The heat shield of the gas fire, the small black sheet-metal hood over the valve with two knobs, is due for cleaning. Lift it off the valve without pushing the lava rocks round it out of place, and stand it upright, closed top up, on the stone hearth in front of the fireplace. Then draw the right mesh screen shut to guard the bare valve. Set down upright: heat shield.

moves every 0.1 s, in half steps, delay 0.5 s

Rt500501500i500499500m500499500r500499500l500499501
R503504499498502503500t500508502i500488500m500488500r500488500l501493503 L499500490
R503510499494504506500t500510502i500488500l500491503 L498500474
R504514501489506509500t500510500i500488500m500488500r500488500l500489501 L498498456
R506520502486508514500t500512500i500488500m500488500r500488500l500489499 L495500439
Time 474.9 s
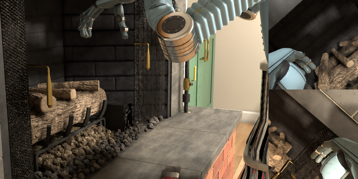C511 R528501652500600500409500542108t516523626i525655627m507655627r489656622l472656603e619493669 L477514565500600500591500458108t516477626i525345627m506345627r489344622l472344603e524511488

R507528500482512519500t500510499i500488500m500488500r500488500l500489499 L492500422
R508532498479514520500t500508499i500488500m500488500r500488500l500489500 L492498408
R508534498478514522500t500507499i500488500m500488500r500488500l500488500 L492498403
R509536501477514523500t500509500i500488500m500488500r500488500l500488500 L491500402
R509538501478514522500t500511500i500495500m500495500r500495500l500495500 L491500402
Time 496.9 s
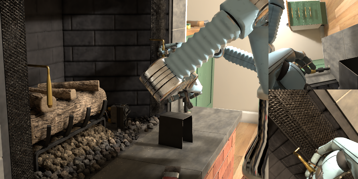C511 R531543684410520461461500592000t516580625i524590625m506596626r488601621l472595606e652555633 L546581627444558559428500431108t516474627i525348627m506348628r489347623l473349607e517541506

R465500409498490499500t502511495m500496499r501497500 L461498411
R463500401498488499500 L461498411
R461500397498490499500m500497500r500498500 L462500410
R459502396498492499500 L459500410
R458502397498494499500r500497499 L459500410
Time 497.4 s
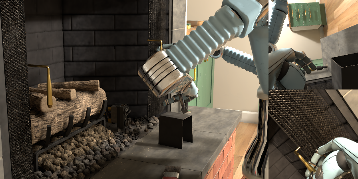C511 R527543675411521459458500591000t516581625i524590625m506596626r488601621l472595606e650557631 L538580610444557559428500431108t516474627i525348627m506348628r489347623l473349607e516534491

R458502397r500497499e458520441 L461500411
R456500396e464514457 L461500411
R456500396498498499500e464510464 L459500410
R456500396e463506468 L459500410
R456500396e463504473 L462500412
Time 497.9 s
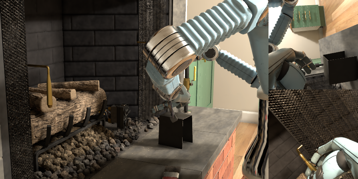C511 R516543649415521452451500587000t516584624i524592625m506595627r489604623l472595606e639566617 L527580585444557560427501431108t516474627i525348627m506348628r489347623l473349607e518518470

R456500396e460504478 L466500422
R457500399e455502484 L470500434
R461500407e455502489 L476500450
R465500419e457500495 L483502467
R473500439e463498504 L492502483
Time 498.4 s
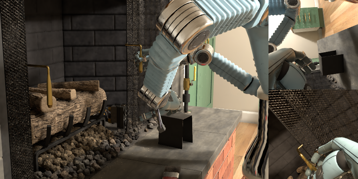C511 R503543622415522451450500587000t516584624i524592625m506595627r489604622l472595606e628570604 L516580560444557560427501431108t516474627i525348627m506348628r489347623l473349607e524503457

R483500460e474498509
R493500478e486500510
Re497500505
L500498500
hold
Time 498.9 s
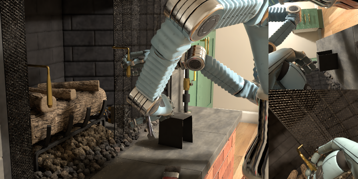C511 R492543598415522451450500587000t516584624i524592625m506595627r489604622l472595606e616571599 L509580546444557560428500431108t516474627i525348627m506348628r489347623l473349607e528495452

hold
hold
L500500500
hold
hold
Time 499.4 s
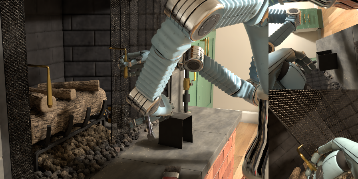C511 R491543594416522451450500586000t516584624i524592625m506595627r489604622l472595606e612570600 L509580546444557559428500431108t516474627i525348627m506348628r489347623l473349607e528495452

hold
R499500497
R497500493e493500510
R497500491e489498517
R497500491e491498513 L500500500
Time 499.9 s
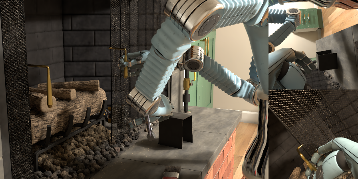C511 R491543594416522451450500586000t516584624i524592625m506595627r489604622l472595606e612570601 L509580546444557559428500431108t516474627i525348627m506348628r489347623l473349607e528495452

R498500492e492498512
R497500491e489498512
R497500491e489498512
R498500492e489498512
R496500488e488498511
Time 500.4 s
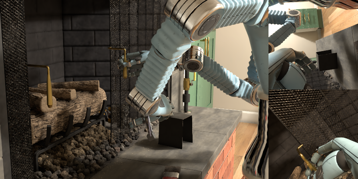C511 R490543593416522451450500586000t516584624i524592625m506595627r489604622l472595606e610570603 L509580546444557559428500431108t516474627i525348627m506348628r489347623l473349607e528495452

R500500500500500500500e501500498
hold
R501500498497500501500
hold
hold
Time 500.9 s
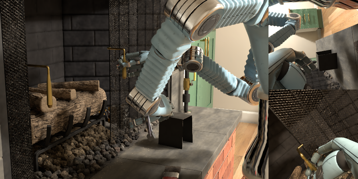C511 R489543591416522451450500587000t516584624i524592625m506595626r489604622l472595606e608569606 L509580546444558559428500431108t516474627i525348627m506348628r489347623l473349607e528495452

hold
R500500500500500500500
hold
hold
hold
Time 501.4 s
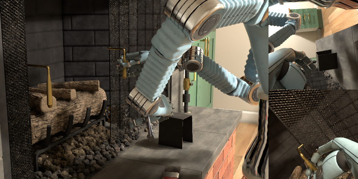C511 R489543591416522451450500586000t516584624i524592625m506594626r489604622l472595606e608569606 L509580546444557559428500431108t516474627i525348627m506348628r489347623l473349607e528495452

R500500500500500500500
hold
hold
Rt502507496
Rt501507496i499496499
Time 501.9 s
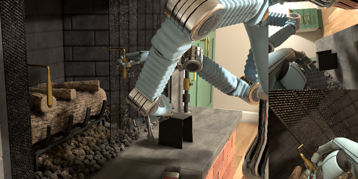C511 R489543591416523451450499586000t516584624i524592625m506594626r489604622l472595606e608569606 L509580546444557559428500431108t516474627i525348627m506348628r489347623l473349607e528495452

Rt501506496i500498499m500500499r500498500l500501501
Rt500496501i501506501m501506500r500502500l500506501
Rt500485504i502515502m501512501r500506500l500513501
Rt500484503i502516502m500510501l499515500
Rt500486502i500514501m500511501r500506500l500514499
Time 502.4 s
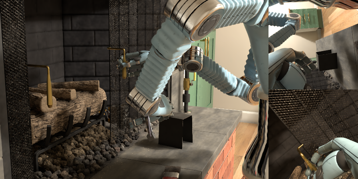C511 R489543591416523451450499586000t516584623i524592625m506594626r489604622l472595606e608569607 L509580546444557559428500431108t516474627i525348627m506348628r489347623l473349607e528495452

Rm500507500l501508499
Rt500498501i499503500l501504500
hold
hold
Rt501502498
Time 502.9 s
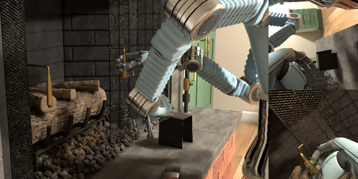C511 R489543591416523451450499586019t515571626i526607627m506605627r489609622l471609607e608569606 L509580546444557559428500431108t516474627i525348627m506348628r489347623l473349607e528495452

Rt501502498i500499500
hold
R506498502499500502500t500490501i500509500m500510500r500510500l500509500e502500511
R516496508497498501500t500486501i500513500m500513500r500514500l501510499e506498531
R529492517497498501500m500511500l500509499e515496542
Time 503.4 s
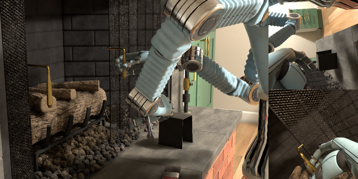C511 R489543591416523451450499586030t515566628i525612628m507611627r489612622l472615606e608569606 L509580546444557559428500431108t516474627i525348627m506348628r489347623l473349607e528495452

R540490527l500506500e533496537
R548490537500496500500r500501500e551498532
R552492549500490500500e563490554
R549494557500486500500
R541494554500486500500
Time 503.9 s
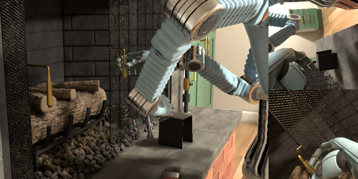C511 R492542593416522450449500586049t516557628i525622628m507622627r489623623l473623606e609569609 L509580546444557559428500431108t516474627i525348627m506348628r489347623l473349607e528495452

R533496544500488500500
R524498533500492500500
R515500520500496500500e524480533
R507498507e511490517
Re503500502
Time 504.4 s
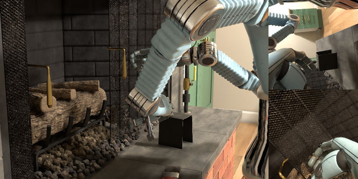C511 R505540604420522444442501582054t516554628i525624628m507624627r489625622l472628606e623566624 L509580546444557559428500431108t516474627i525348627m506348628r489347623l473349607e528495452

hold
hold
hold
R500500500
hold
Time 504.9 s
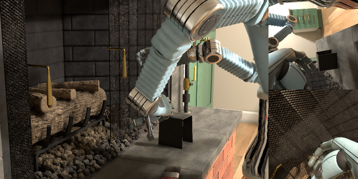C511 R510540610424522439438501578054t516554628i525624628m507624627r489625622l472628606e632560635 L509580546444557559428500431108t516474627i525348627m506348628r489347623l473349607e528495452

hold
hold
hold
hold
hold
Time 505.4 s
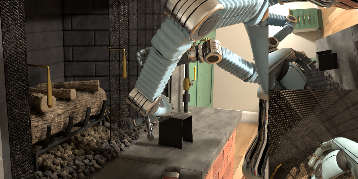C511 R510540610423522439438501579054t516554628i525624628m507624627r489625622l472628606e632560635 L509580546444557559428500431108t516474627i525348627m506348628r489347623l473349607e528495452

hold
hold
hold
hold
hold
